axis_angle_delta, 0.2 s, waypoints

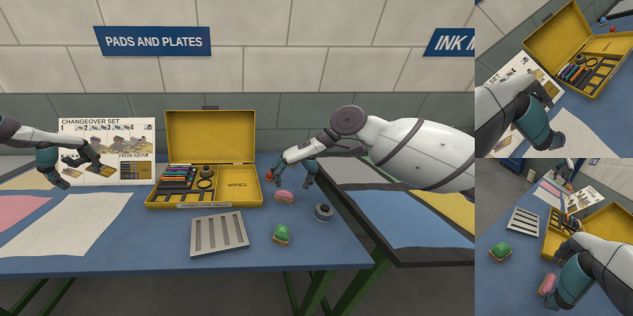R 708 -192 954, 1 0 -100, 21 98 0, 71, tips 21 12 153, 30 104 154, 6 104 154. L 652 470 1026, 1 0 -100, -94 35 -1, 39, tips 21 -17 153, 21 -99 155, 8 -54 93. Base. Camera 257 0 1301, 88 0 -48, 0 -100 0

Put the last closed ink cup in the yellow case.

right position: -2.1 -3.8 0.0; rotation: -0.22 0.97 0.10 0.4; gripper: 7.1; thumb: 0.0 0.0 0.0; index: 0.0 0.0 0.0; middle: 0.0 0.0 0.0
left position: 0.0 0.0 0.0; rotation: 0.83 0.55 0.09 0.1; gripper: 4.0; thumb: 0.0 0.0 0.0; index: 0.0 0.0 0.0; middle: 0.0 -0.1 0.0
